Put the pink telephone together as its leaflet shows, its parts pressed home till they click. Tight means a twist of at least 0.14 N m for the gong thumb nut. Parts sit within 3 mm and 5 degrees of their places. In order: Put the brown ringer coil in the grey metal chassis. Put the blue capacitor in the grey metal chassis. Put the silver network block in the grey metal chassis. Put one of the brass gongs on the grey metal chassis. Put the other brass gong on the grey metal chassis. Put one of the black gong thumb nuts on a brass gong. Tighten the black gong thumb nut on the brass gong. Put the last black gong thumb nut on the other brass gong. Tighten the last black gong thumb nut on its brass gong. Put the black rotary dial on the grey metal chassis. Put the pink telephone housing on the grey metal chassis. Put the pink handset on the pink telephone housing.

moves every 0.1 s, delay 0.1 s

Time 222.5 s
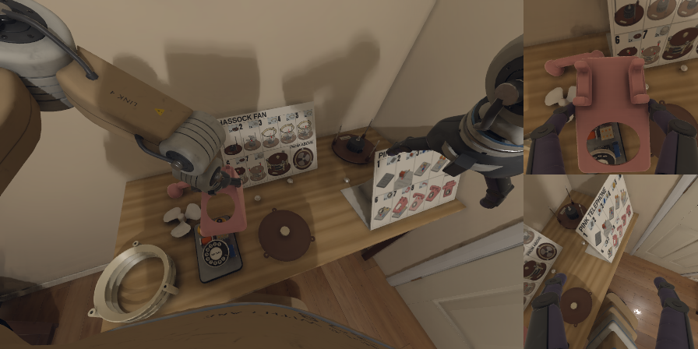C550 R573559301541585534564500423126t500426646i500574647e587474257 L466614334493588547599500515098t500559646i500444647e432518309

L501499492500499500500
L503500483500498500500
L499501471500495500500e521492496
L490501463500492500500e527485492
L485501461500491500500e528487491
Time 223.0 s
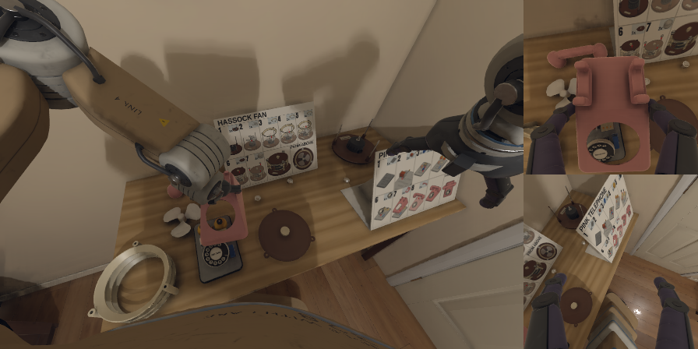C550 R573559301541585534564500423126t500426646i500574647e587473257 L466614326491588546598500520098t500559646i500444647e437516309

L485503463500491500500e526494493
L488507471500493500500
L491509478500495501500
L494510486
L498509493
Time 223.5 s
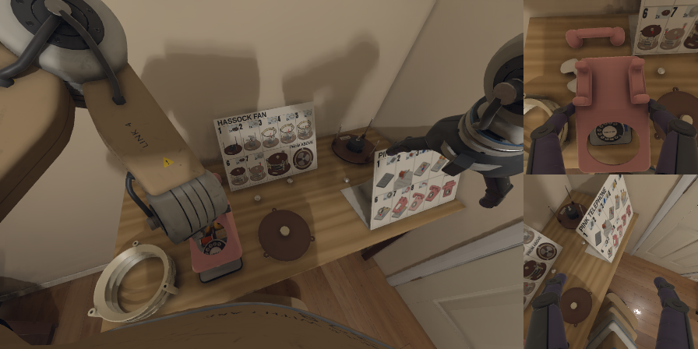C550 R573559301541585534564500423126t500426646i500574647e587474258 L459618311485588545595500532098t500559646i500444647e450515306

L499506498500499500500
hold
hold
hold
L498506498
L497516497501500501500
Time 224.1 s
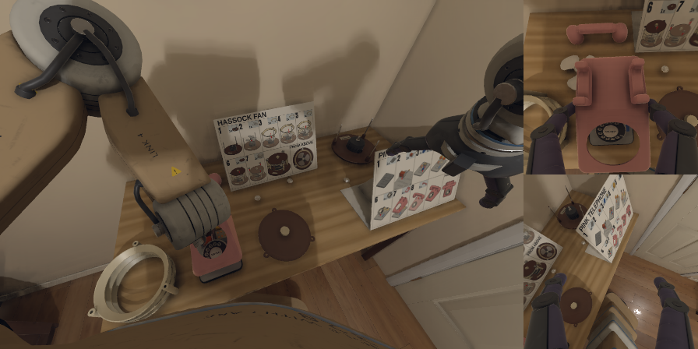C550 R573559301541585534564500423126t500426646i500574647e587474258 L459621311485588545594500533098t500559646i500444647e452518306

L496526497
L496530497
L497529497
L498525498501500500500
L499520499
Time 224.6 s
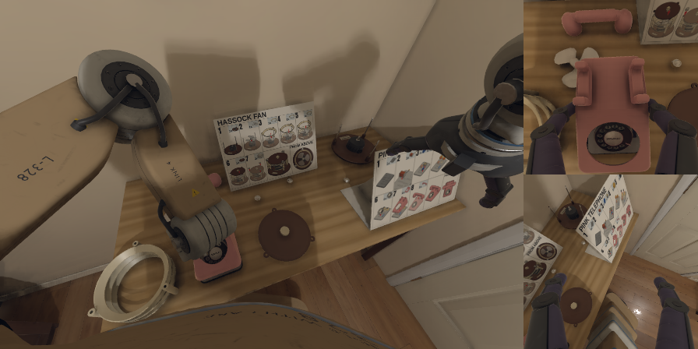C550 R573559301541585534564500423126t500426646i500574647e587474258 L458634310484588545594501533098t500559646i500444647e454532307

L500514499
L500509498
L500507498
L500506499
L499506499
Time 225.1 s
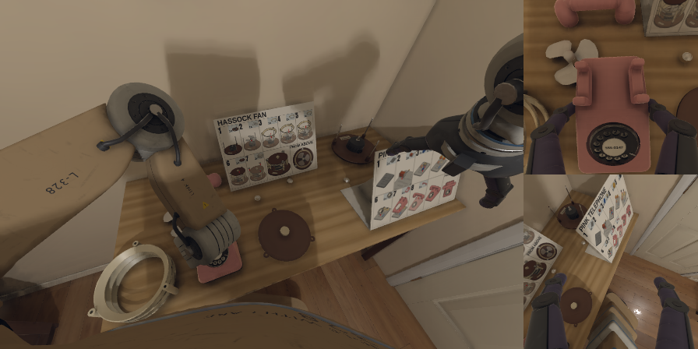C550 R573559301541585534564500423126t500426646i500574647e587474258 L458642310484587546594500533098t500559646i500444647e455539307

L499506499e492511502
L499506498e491513502
L499509498
L499511498
L499511498
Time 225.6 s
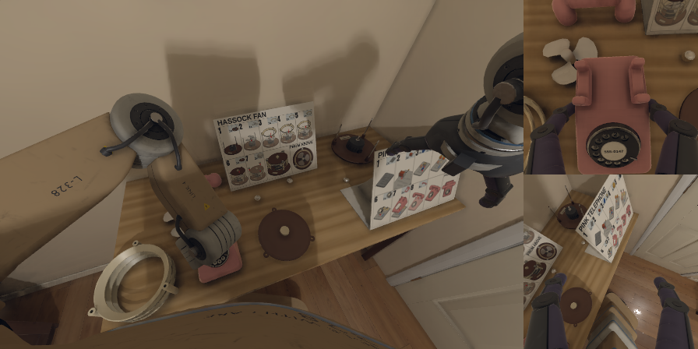C550 R573559302541585534564500423126t500426646i500574647e587474258 L458644311483587547594500533099t500559646i500444647e453543308

hold
hold
L498504498t500476501i500537498
L498498498t500499500i500500501
L499497498t500502500i500498500
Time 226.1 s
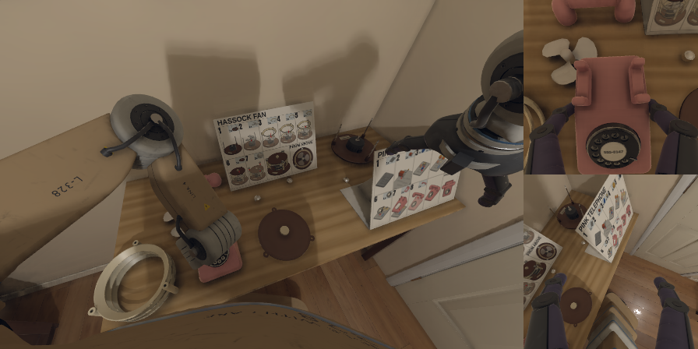C550 R573559302541585534564500423126t500426646i500574647e587474259 L457644311484587547594500533099t500559646i500444646e453543308

Lt500503500i500495500
L499498498t500510499i500490500
Lt500509500i500489500
Lt500504500i500495500
Lt500499501
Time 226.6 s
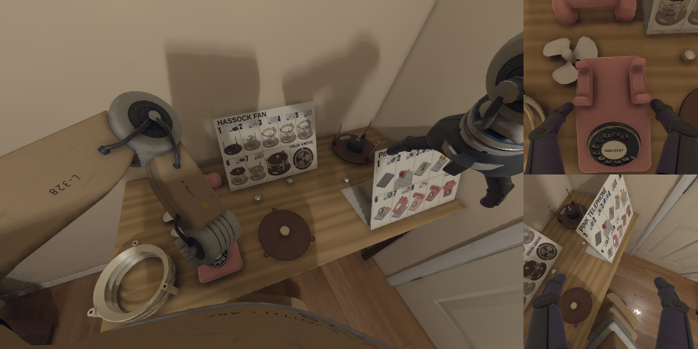C550 R573559301541585534564500423126t500426646i500574647e587473258 L458643310484587546594500533119t500569645i500433647e453542308

L500497499t500497501i500502500
L500488499
L499478499500499500500
L498466502499495498500t500499500e494463502
L495461508497489497500t500495500i500506500e486449501
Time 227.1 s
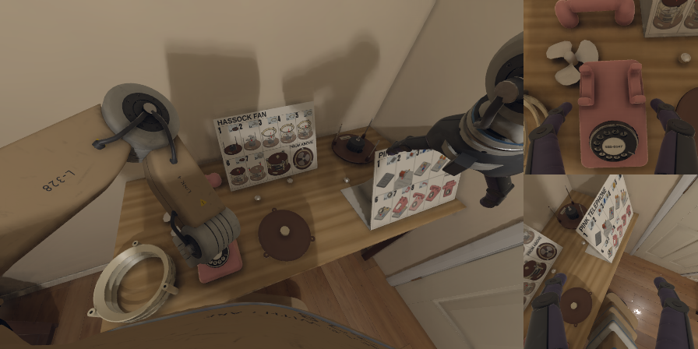C550 R573559301541585534564500423126t500426646i500574647e587473257 L458639310484587546594500533118t500568646i500433647e453539308

L487464524496480494500t500489500i500512500
L480474538494473491500t500489500i500512500
L476488547494468488500t500492500i500512500e425490506
L474500549496466487500t500495500i500512500e435510503
L475508546498465486500t500496500i500512500e448521500
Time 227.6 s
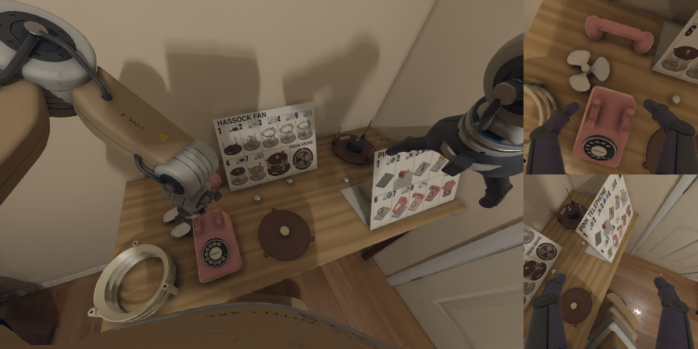C550 R573559301540585534564500423126t500426646i500574647e587474258 L451625324480593532575493566093t500556646i500446647e430521310

L476510544500464486500t500494500i500512500e458525498
L476510542502465487500t500493500i500512500e470521497
L475510544504465487500t500491500i500512500
L477510543506467488500t500491500i500511500
L478511542507470489500t500492500i500505500
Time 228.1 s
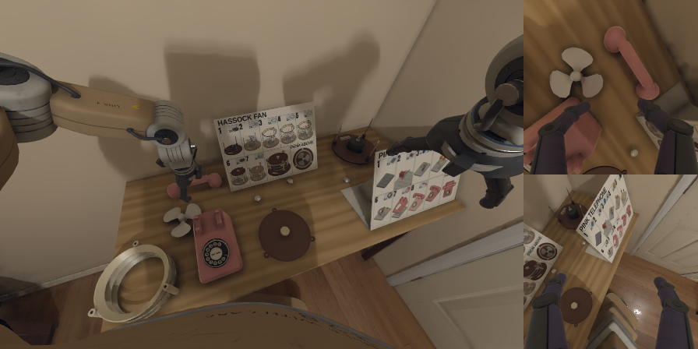C550 R573559301541585534564500423126t500426646i500574647e587474257 L439631347487597520518482597067t500547646i500464647e411531309

L480511539507474491500t500492500i500505500
L482511533506479494500t500489500
L488511524505485496500t500496499i500507498
L493512517504490497500t500484496i500526492
L497512509503494499500t500495499i500506499
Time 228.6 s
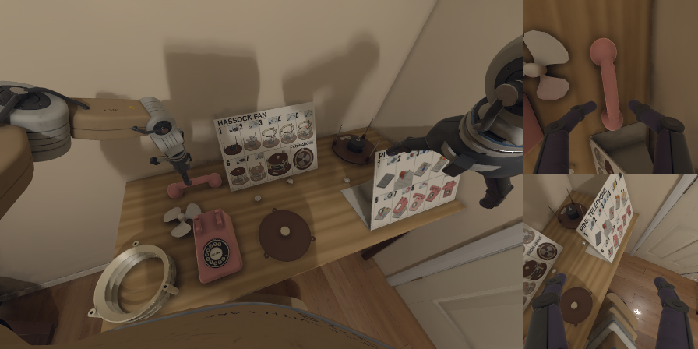C550 R573559301541585534564500423126t500426646i500574647e588473257 L428637366491597524473475593045t500533646i500472646e411540309

L500510503t500482496i500519494
L501506499t500503502i500486504
L501501499501500500500t500505502
hold
hold
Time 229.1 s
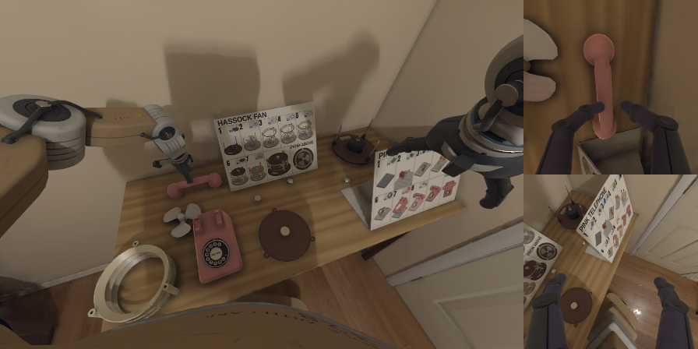C550 R573559301541585534564500423126t500426646i500574647e587473257 L427642369491596526468473591029t500525645i500479645e413545310

hold
hold
Li500499500
L501498498
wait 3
L501507499
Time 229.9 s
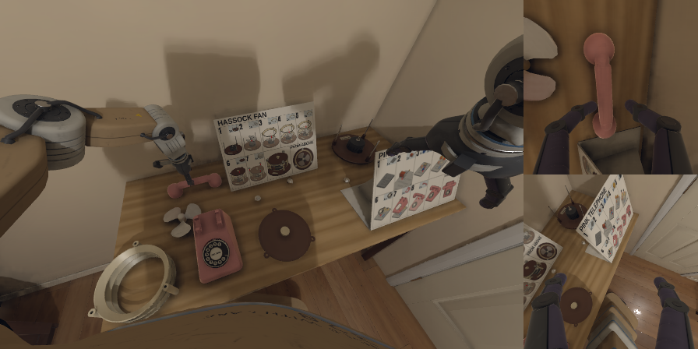C550 R573559301541585534564500423126t500426646i500574647e587473257 L428642369491596526468472591041t500529646i500472647e413545310

L501516499500501500500
L501520498
L501518498t500494500i500506500
L500513499t500487500i500512500
L500507498t500487500i500512500
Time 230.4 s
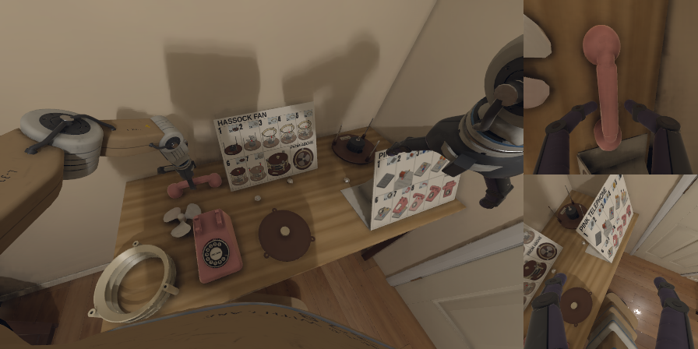C550 R573559301541585534564500423126t500426646i500574647e587473257 L428650369491596526469473591036t500526646i500474647e416550309

L500503498t500495498i500507498
Lt500485493i500523490
Lt500471484i500541475
L500499499t500463477i500549465
L500497499t500464478i500548467
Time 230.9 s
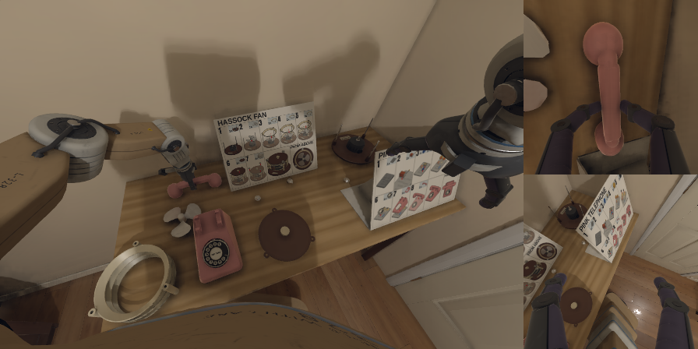C550 R573559301541585534564500423126t500426646i500574647e587474258 L428652369491596526469473591023t500520645i500481645e417552309

L500488498t500463478i500548467
L501477497t500464479i500549466
L504464493t500466480i500550465
L507456485
L514455473e482466498
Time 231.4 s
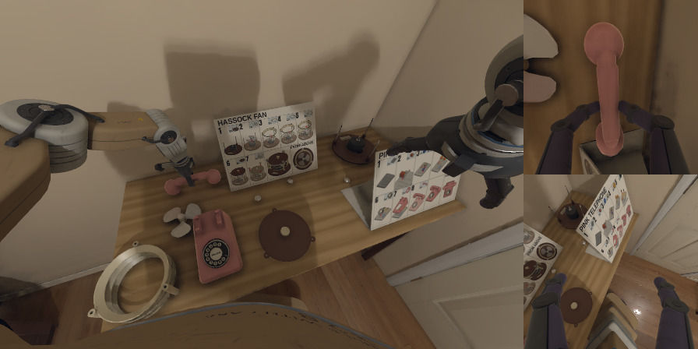C550 R573559301541585534564500423126t500426646i500574647e588473257 L429642368491596526469472591021t500518644i500480646e413546309

Re499501504 L521458461e484469496
L526466452e490475496
L527473449
L528477447i500551463
L529478446e511483502
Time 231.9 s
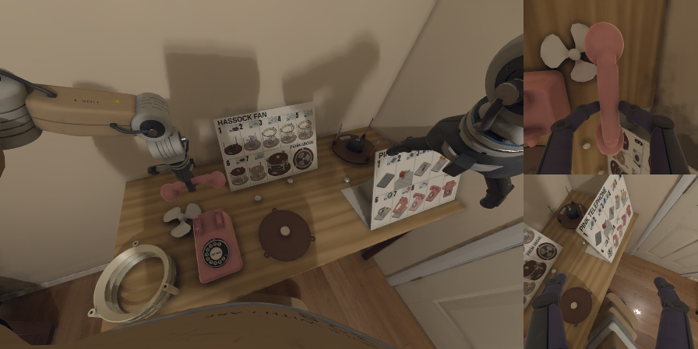C550 R573559301541585534564500423126t500426646i500574647e588474257 L440625347491596527469471591021t500517644i500480646e405532307

L528480448e522478504
L526483452e529473504
L523490457e531478503
L519497462e530487503
L514506472e526495503
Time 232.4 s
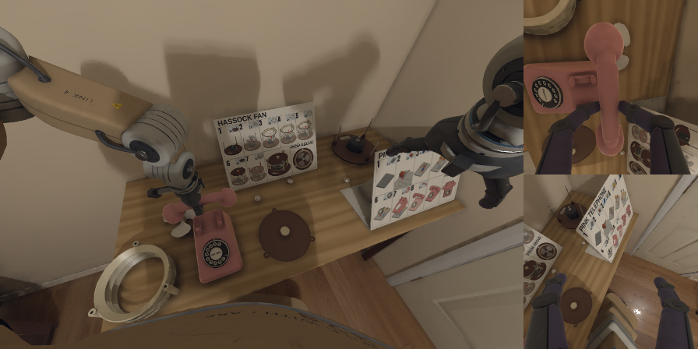C550 R573559301541585534564500423126t500426646i500574647e587473258 L453618323491596527469472591021t500517644i500480646e415521309

L509513482e519505504
L504516491e512509503
L501512496e505509502
hold
L500500498
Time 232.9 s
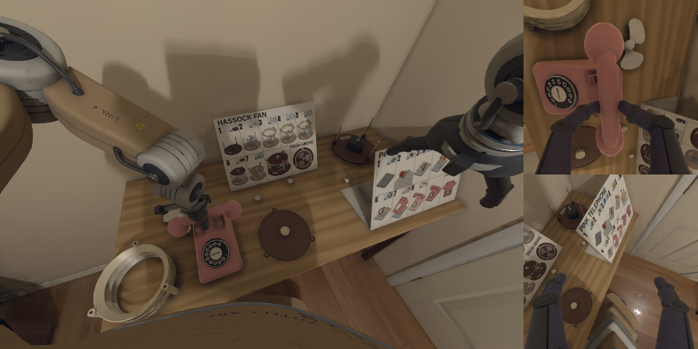C550 R573559301541585534564500423126t500426646i500574647e587474257 L456624317491596526469472591021t500517644i500480646e424522310

hold
hold
L500501500494499499500
L500504502489500497500
L500509502491500497500t500467481i500551462
L499512500496500499500
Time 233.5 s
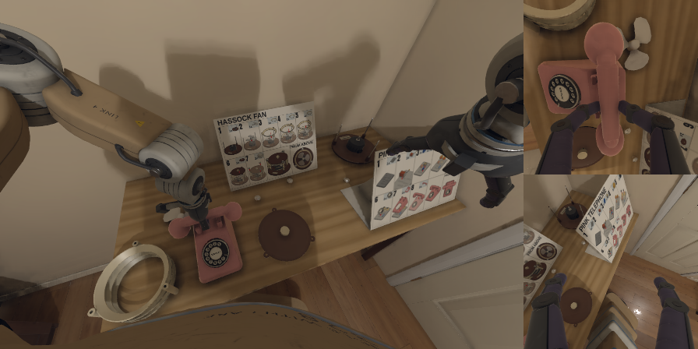C550 R573559301541585534564500423126t500426646i500574647e587474258 L456626317492598518468480593021t500518644i500480646e420524310

L500511499
L501507499
hold
hold
hold
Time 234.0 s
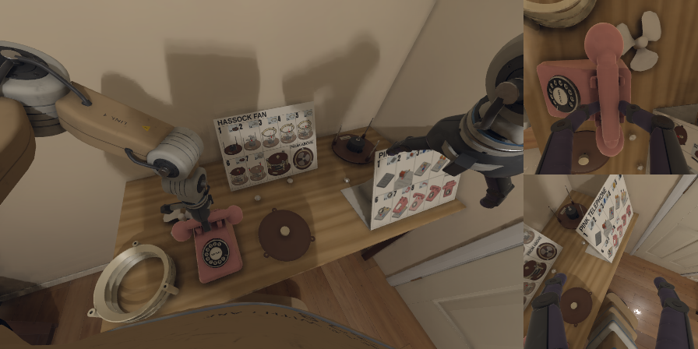C550 R573559301541585534564500423126t500426646i500574647e587473257 L456631317493599515468484593021t500518644i500480646e420528311

hold
L499499499
L499500499
L500500498
L500501498500501500500t500474488i500542475
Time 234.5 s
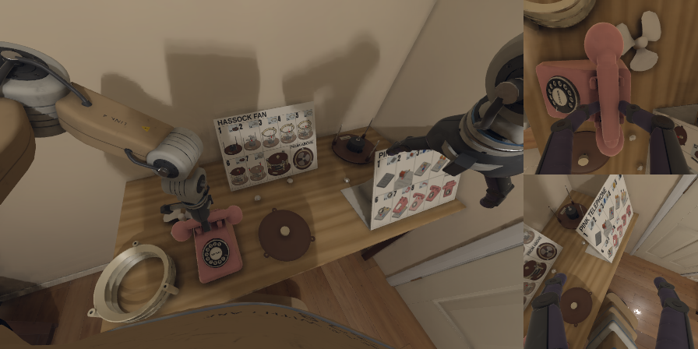C550 R573559301541585534564500423126t500426646i500574647e587474257 L456631317493599515468484593021t500518644i500480646e419529311

L500501499t500491497i500516494
Lt500501500i500499500
Lt500503500i500497500
Lt500504500i500497500
hold
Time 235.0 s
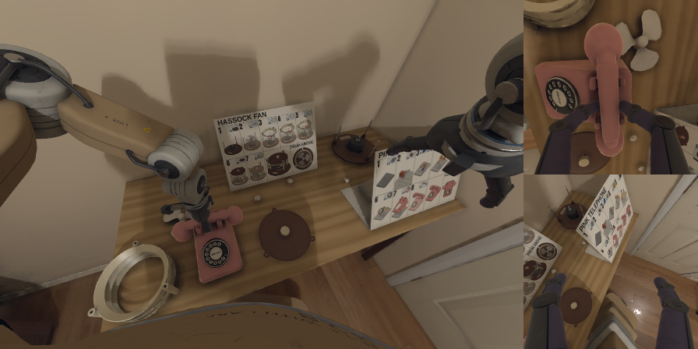C550 R573559301541585534564500423126t500426646i500574647e587474258 L456632318493599515469484594026t500520644i500477646e419529311

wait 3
Lt500502500i500499500
Lt500503501
Lt500503501
Lt500503501i500499500
L500497498
L500489498
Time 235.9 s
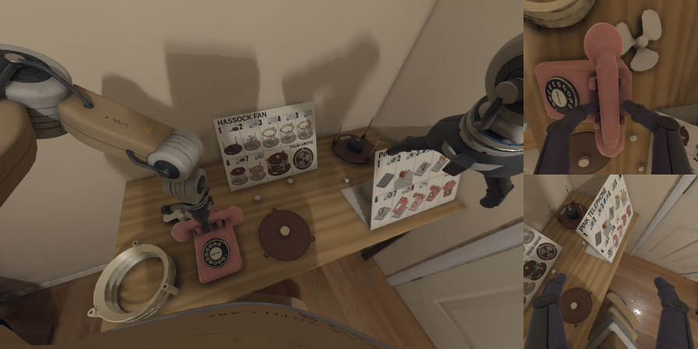C550 R573559301541585534564500423126t500426646i500574647e587474258 L456632317493599515469484594035t500526646i500474646e419529311

L500478498t500506500i500494500
L502466494t500506500
L504459488
L506455482i500497500e502465492
L507453478e505461489
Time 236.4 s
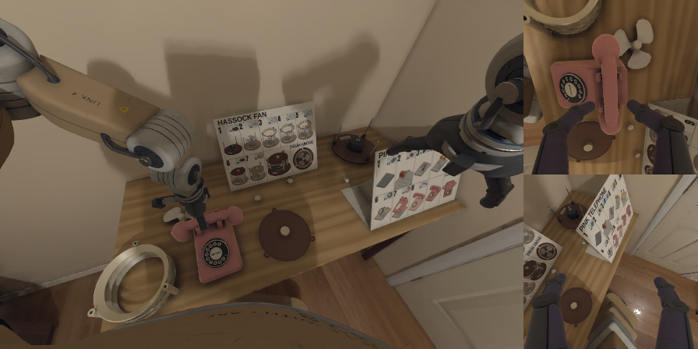C550 R573559301541585534564500423126t500426646i500574647e587474257 L457618314494599515468484593047t500532646i500469647e418521309

L507457478
L506463480
L506470483
L505479485
L503492489
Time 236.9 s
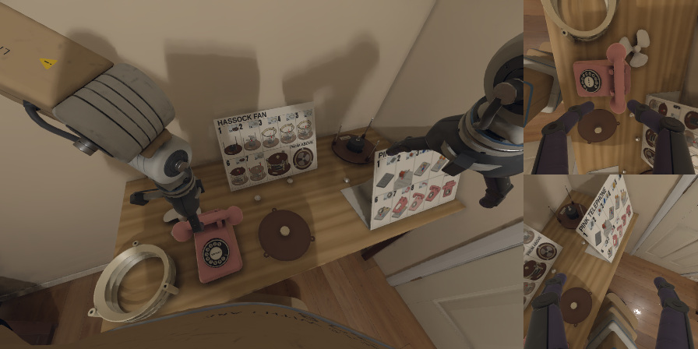C550 R573559301541585534564500423126t500426646i500574647e587474258 L460599305494599516469483593048t500533646i500468646e420504304

L501503494
L501505498
hold
hold
hold
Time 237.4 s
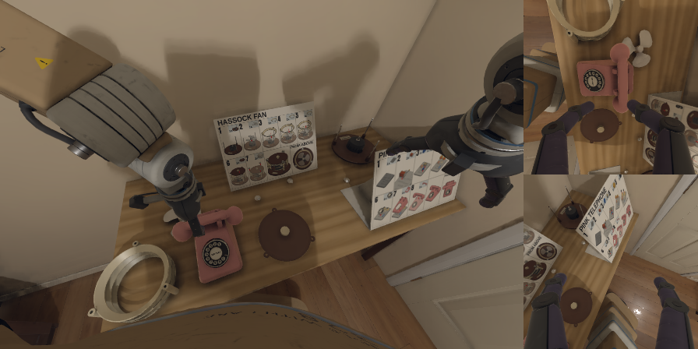C550 R573559301541585534564500423126t500426646i500574647e587474258 L461600303493599515468484594048t500533646i500468646e422503303

hold
hold
hold
hold
hold
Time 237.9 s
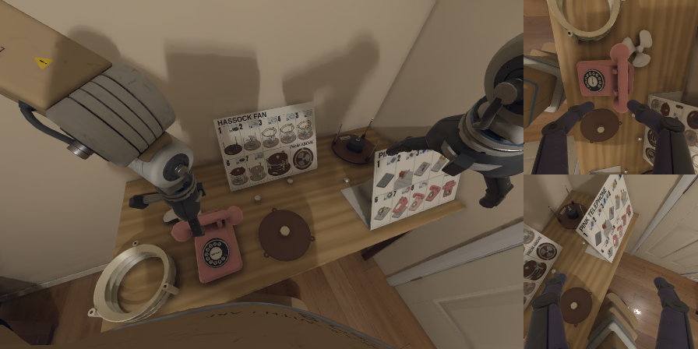C550 R573559301541585534564500423126t500426646i500574647e587474258 L461600303493599515469484594048t500533646i500468646e422503304

hold
hold
hold
hold
hold
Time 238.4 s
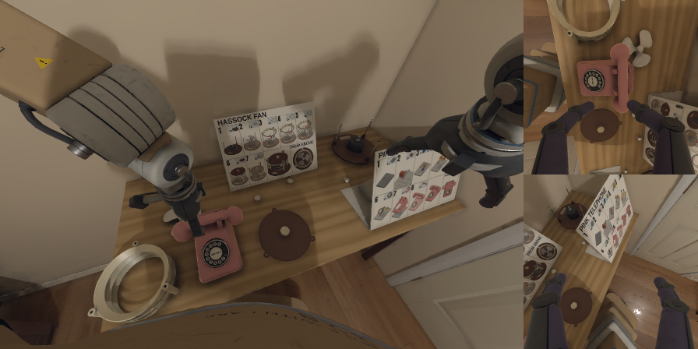C550 R573559301541585534564500423126t500426646i500574647e587474258 L461600303493599515469484594048t500533646i500468646e422503304

done
